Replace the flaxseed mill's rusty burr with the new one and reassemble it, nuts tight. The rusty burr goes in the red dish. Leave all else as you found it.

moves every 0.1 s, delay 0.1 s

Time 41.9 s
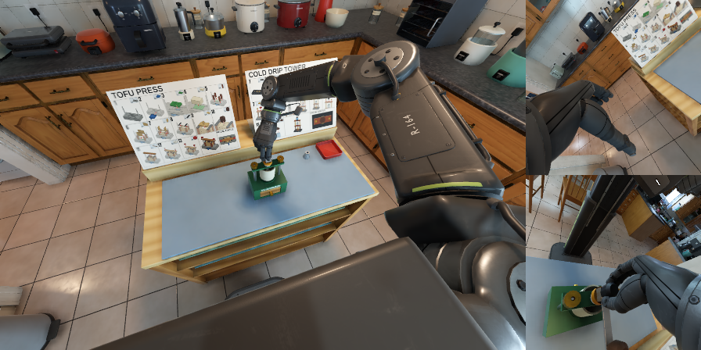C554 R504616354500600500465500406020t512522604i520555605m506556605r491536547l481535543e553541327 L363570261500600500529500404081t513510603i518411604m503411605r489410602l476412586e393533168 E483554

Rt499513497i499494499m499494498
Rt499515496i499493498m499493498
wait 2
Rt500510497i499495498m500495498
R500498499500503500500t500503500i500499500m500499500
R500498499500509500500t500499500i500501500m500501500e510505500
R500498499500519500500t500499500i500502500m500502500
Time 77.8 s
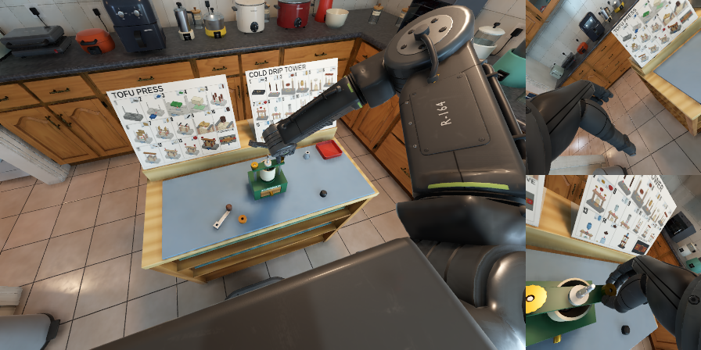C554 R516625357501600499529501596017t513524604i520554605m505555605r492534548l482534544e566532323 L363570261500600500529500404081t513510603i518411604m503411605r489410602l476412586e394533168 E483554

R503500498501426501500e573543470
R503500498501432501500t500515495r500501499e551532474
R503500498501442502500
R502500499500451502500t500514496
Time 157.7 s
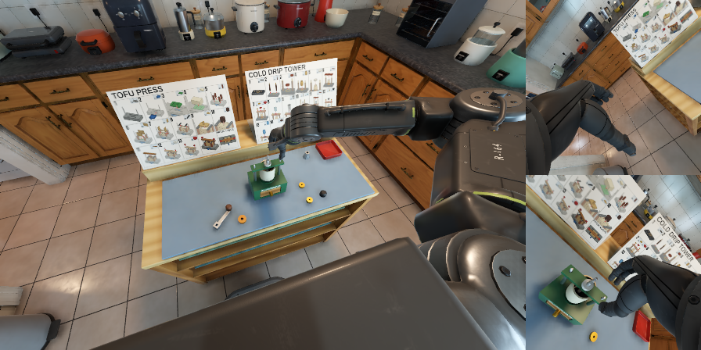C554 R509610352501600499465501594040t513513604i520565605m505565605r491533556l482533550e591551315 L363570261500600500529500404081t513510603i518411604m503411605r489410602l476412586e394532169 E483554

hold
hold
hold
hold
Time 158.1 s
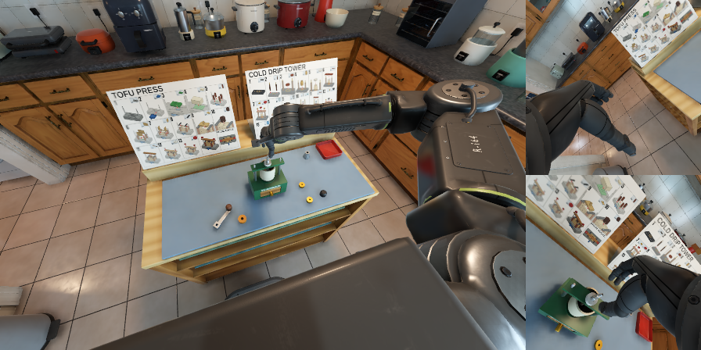C554 R504610354501600500470500595040t513513604i520565605m505565605r491533556l482533550e585551319 L363570261500600500529500404081t513510603i518411604m503411605r489410602l476412586e394532169 E483554

R501511499
R501522499500499500500
R501535499
R501540499
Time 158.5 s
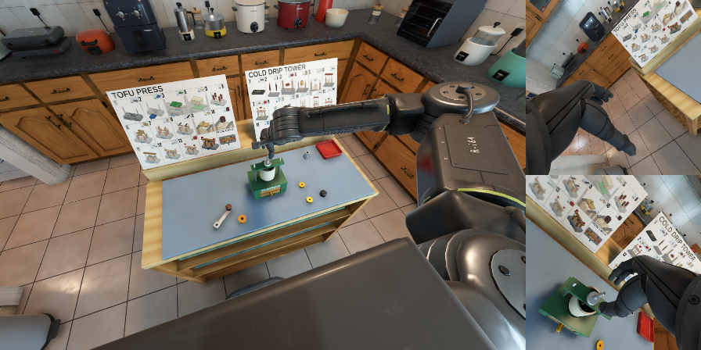C554 R504613354501600500470500595040t513513604i520565605m505565605r491533556l482533550e584552319 L363570261500600500529500404081t513510603i518411604m503411605r489410602l476412586e394532169 E483554

R502539499e493517502
R502533499
R501520499
hold
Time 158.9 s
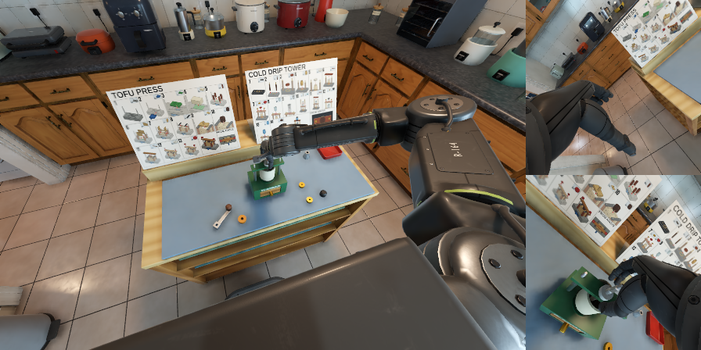C554 R504625354501600500469501595040t513513604i520565605m505565605r491533556l482533550e583558320 L362570261500600500529500404081t513510603i518411604m503411605r489410602l476412586e394532169 E483554

R501502499
hold
hold
Rt500505500i500495500m500495500
hold
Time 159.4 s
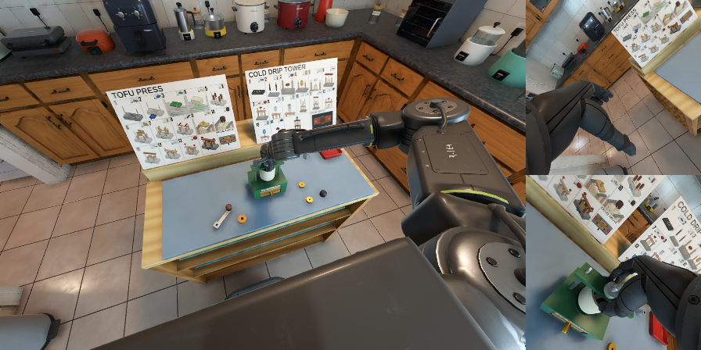C554 R504628354501600500469501595040t513513604i520565605m505565605r491533556l482533550e582559320 L363570261500600500529500404081t513510603i518411604m503411605r489410602l476412586e394532169 E483554

Ri500495500
Rt500504500i500495500m500496500
Ri500495500m500496500
Rt500503500i500497500m500496500
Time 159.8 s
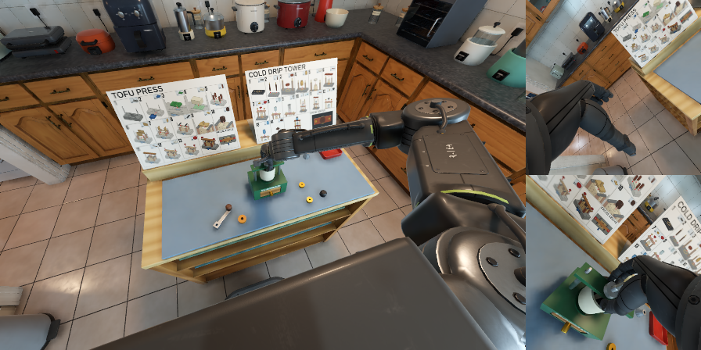C554 R504628354501600500469501595030t513518604i520560605m505560605r491533556l482533550e582559320 L363570261500600500529500404081t513510603i518411604m503411605r489410602l476412586e394532169 E483554

Rt500504500i500501500m500495500
Rt500501500i500498500m501500500
Rt500507499i499494499m500497499r500500499l500500499
Rt501513497i499491498m500494497r500500497l500500498
Rt501517495i499490497m499491496l501500498
Rl501500498
R501494499t502517495i499490497m500491497r500500498l501501498
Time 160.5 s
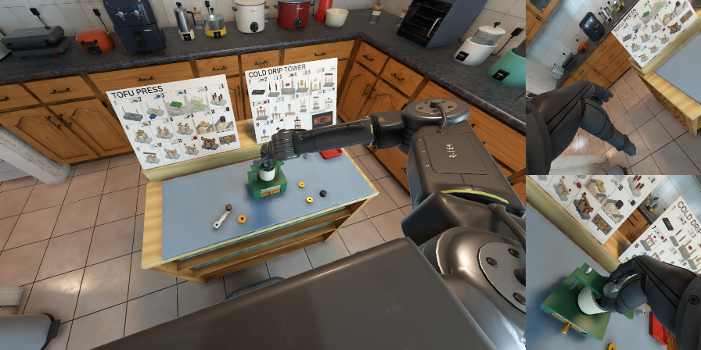C554 R504628354501600500469501595023t513521604i520557605m505557605r491533553l482533548e582559320 L363570261500600500529500404081t513510603i518411604m503411605r489410602l476412586e394532169 E483554

R501484499r500500498
R501471499r500500498l500500498
R501458499t501517495r500500498l500500498
R499449499
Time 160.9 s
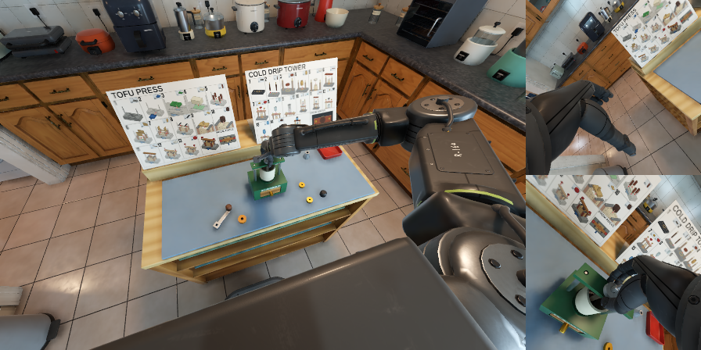C554 R504623353501600500469500595023t513521604i520557605m506557605r491533551l482534546e583557319 L363570261500600500529500404081t513510603i518411604m503411605r489410602l476412586e394532168 E483554

R496443500r500501498l500500498e502473500 Le499501501
R482450501e486475507
R460465503e464480516
R439482505r500501498l500501499e441479522
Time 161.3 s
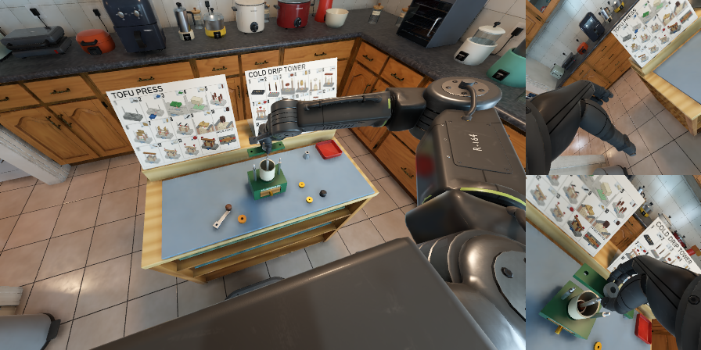C554 R500606354500600500469500595023t513521604i520557605m506557605r492534549l482534544e583550320 L362570261500600500529500404081t513510603i518411604m503411605r489410602l476412586e393532169 E483554

R426494506e427486522
R422502507e422493517
R422511506e422506511
R428524505e425517505
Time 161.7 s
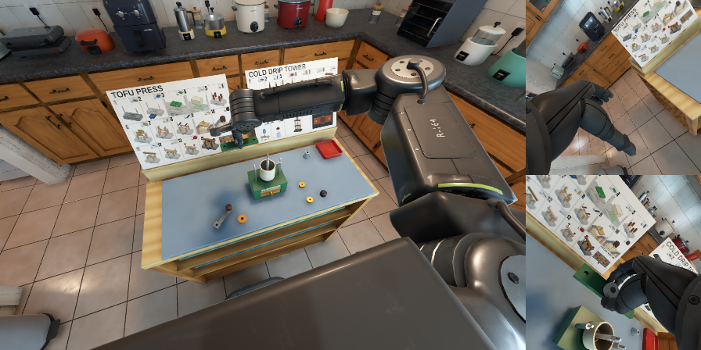C554 R477604356501600499469501595023t513521604i520557605m506557605r492535548l482535543e562544326 L363570261500600500529500404081t513510603i518411604m503411605r489410602l476412586e394532169 E483554

R438540504e432528499
R453556503e447541495
R470569502e462550492
R485576500e473551490
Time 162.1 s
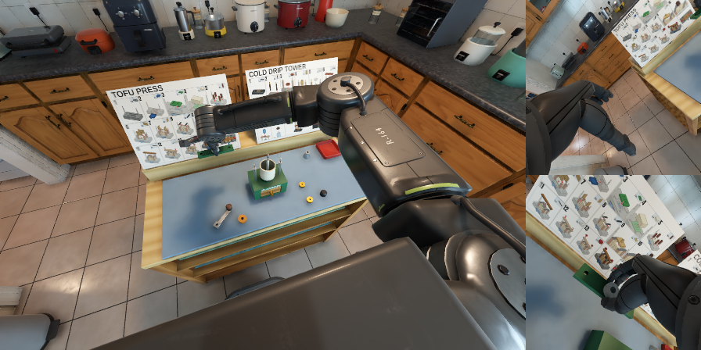C554 R457617358501600499469502595023t513521604i520556605m506557605r492535547l482535543e539552327 L363569261500600500529500404081t513510603i518411604m503411605r489410602l476412586e394532169 E483554

R495581499e479548488
R500579499t503518495r500501499
R502575499
R503567498
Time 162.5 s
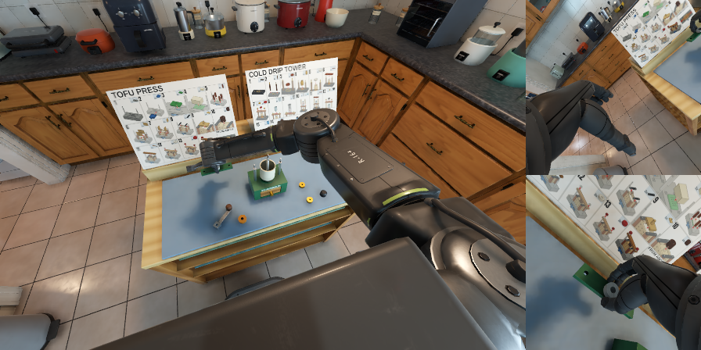C554 R453644358501600499469501595023t513521604i520557605m506557605r492536547l482535543e530568324 L363570261500600500529500404081t513510603i518411604m503411605r489410602l476412586e394532168 E483554

R503557498
R503543499
R503530499e489517488
R502518499
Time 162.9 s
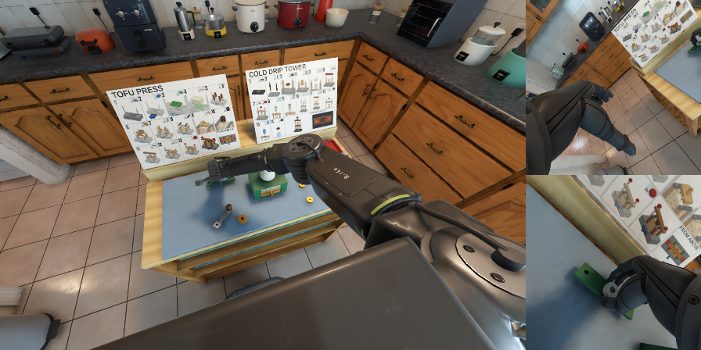C554 R454662358501600499469501595023t514521604i520557605m506556605r492536547l482535543e526581318 L363570261500600500529500404081t513510603i518411604m503411605r489410602l476412586e394532168 E483554

R502509499
hold
hold
hold
Rt500514496i499493498m499494498
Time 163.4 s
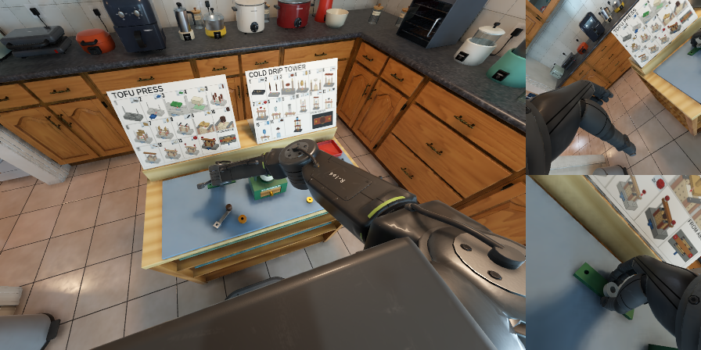C554 R454666359501600500469500595023t514521604i520557605m506556605r492536547l482535543e524583316 L363570261500600500529500404081t513510603i518411604m503411605r489410602l476412586e394532169 E483554

Rt500505499i500498499m500498499
Rt500499500i500501500m500501500
Ri500501500
Rt500498500i500502500m500502500
Rt500497500i500503500m500502500
Rt500494500i500506500m500506500r500499501l500500501
Rt500487500i500513500m500511500l500499503
Rt500480499i500521499m500516500r500499505
Rt499474498i499527498m500522500r500499504l501498503
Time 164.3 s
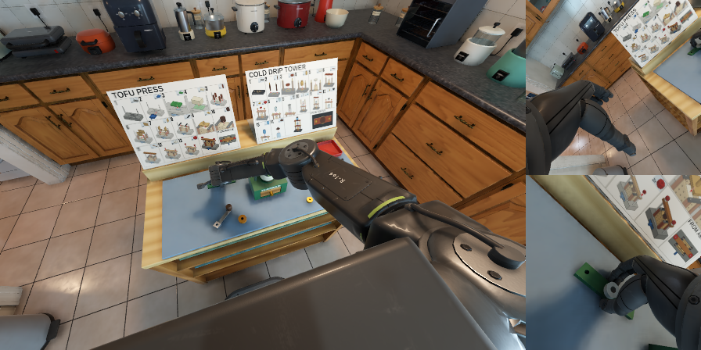C554 R454666358501600500469500595035t513515604i520563605m506563605r492535548l481534544e524583316 L363570261500600500529500404081t513510603i518411604m503411605r489410602l476412586e394532169 E483554

Rt499486499i499524497m500521499l501499503
Rt499496500i500506500m499518499r500498503
Rt500503501i500495501m499513498r500499503
Ri500492502m499506499r500500502l500500502
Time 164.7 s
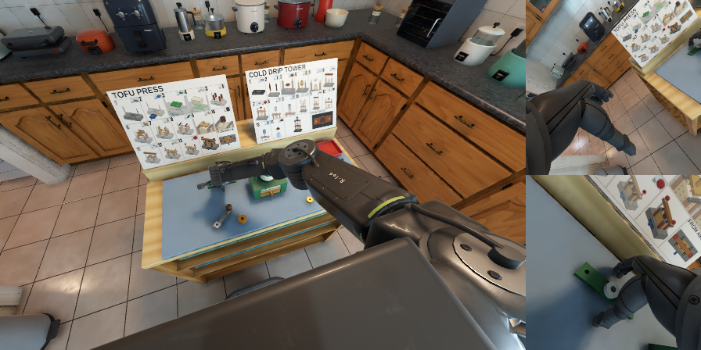C554 R454666359501600500469500595081t512494603i519590603m505586604r492534552l482533548e524584316 L363570261500600500529500404081t513510603i518411604m503411605r489410602l476412586e394532169 E483554

R501497500m500499501r500500501
R501483499i500498501m501492502r500500501
R501466499m501491502r500500501
R501445499e517467519
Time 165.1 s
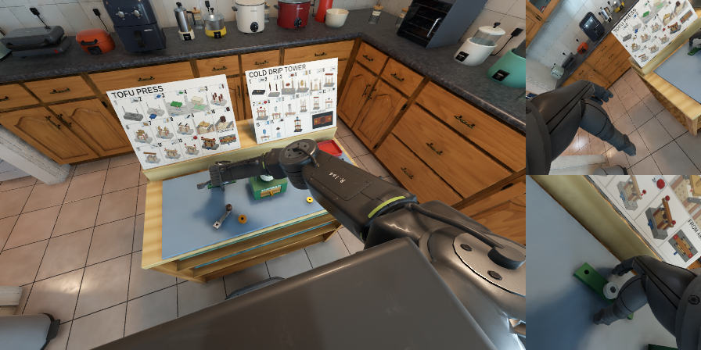C554 R454665358501600500469500595076t513497604i519582605m505589604r492533554l482533550e524583317 L363570261500600500529500404081t513510603i518411604m503411605r489410602l476412586e394532169 E483554

R502429500m500497500r500501501e519458521
R502420500e518452520
R503416499e519452516
R509416498e520451514
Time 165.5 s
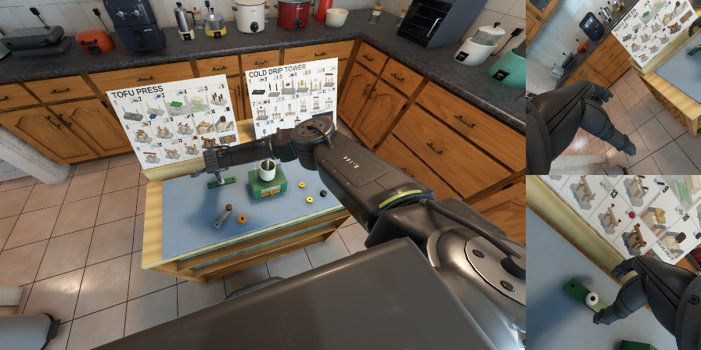C554 R454644358500600500469500595072t513497604i519582605m505582605r492534555l482533550e531571323 L363570261500600500529500404081t513510603i518411604m503411605r489410602l476412586e394532169 E483554

R518418498e529454511
R536429496e544459509
R553442495e557464506 Le500497501
R570463493e568475501
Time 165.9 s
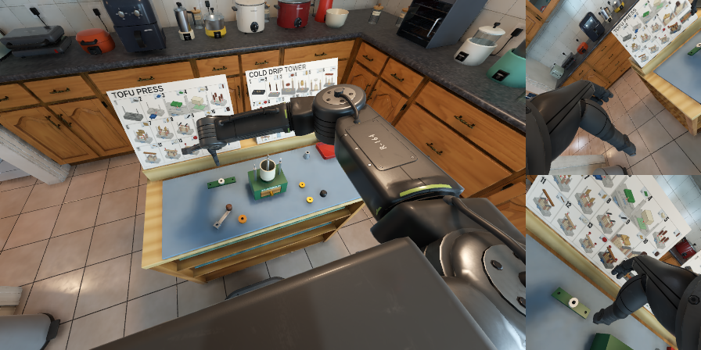C554 R459618358500600500469500595072t513497604i519582605m505582605r492534556l482533550e540556327 L363570261500600500529500404081t513510603i518411604m503411605r489410602l476412586e394532169 E483554

R579480492e576484494 Le499503501
R583494492e580493487
R582502491e576497481
R571504492
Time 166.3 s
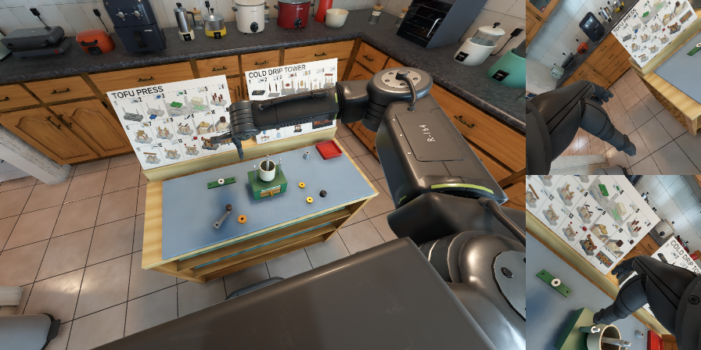C554 R482609356500600501469499595072t513497604i519582605m505582605r492534556l482533550e564549326 L363570261500600500529500404081t513510603i518411604m503411605r489410602l476412586e394532169 E483554

R557505493
R536504496
hold
hold
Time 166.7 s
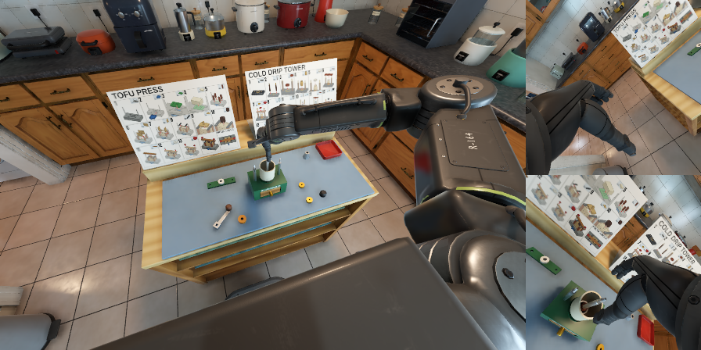C554 R502610354500600500469500595072t513497604i519582605m505582605r492534556l482533550e583549320 L362570261500600500529500404081t513510603i518411604m503411605r489410602l476412586e393532169 E483554

hold
R501499499
hold
R502504499
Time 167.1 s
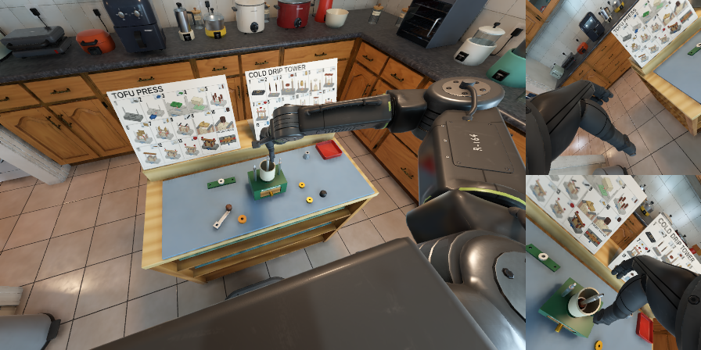C554 R504610354501600500469500595072t513497604i519582605m505582605r492534556l482533550e584549319 L363570261500600500529500404081t513510603i518411604m503411605r489410602l476412586e394532169 E483554

R501512499
R501523499
R500531500
R501536500
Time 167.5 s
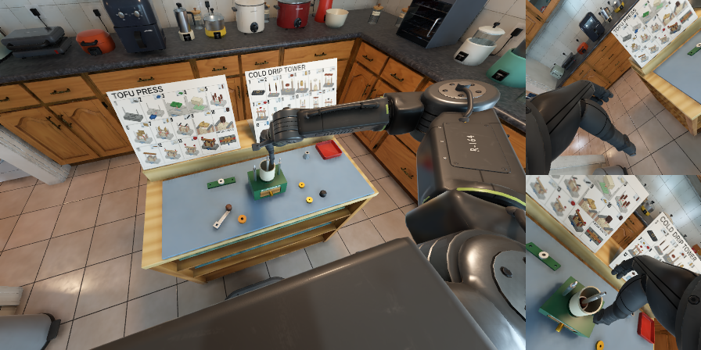C554 R503614354501600500469500595072t513497604i519582605m505582605r492534556l482533550e584551319 L362570261500600500529500404081t513510603i518411604m503411605r489410602l476412586e394532169 E483554

R501537499e495517502
R502534499e494514502
R501529498
R501521499
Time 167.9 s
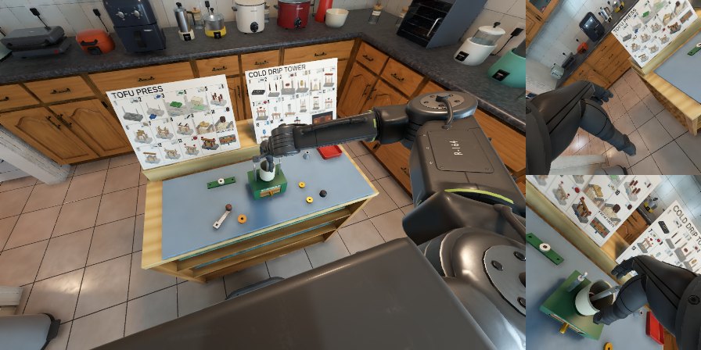C554 R504625354501600500469501595072t513497604i519582605m505582605r492534556l482533550e582556320 L363570261500600500529500404081t513510603i518411604m503411605r489410602l476412586e394532169 E483554

R501512499
hold
hold
hold
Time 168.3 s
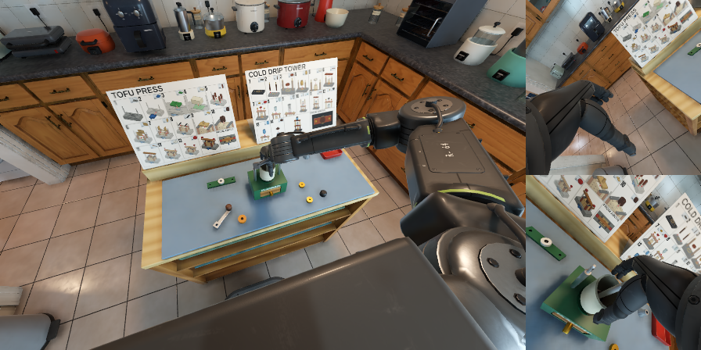C554 R504631354501600500469501595072t513497604i519582605m505582605r492534556l482533550e581559320 L363570261500600500529500404081t513510603i518411604m503411605r489410602l476412586e394532169 E483554

Rt500504500i500498500m500497500
Rt500506500i500495500m500495500
Rm500495500
Rt500505500i500496500m500495500
Rt500506500i500496500m500495500
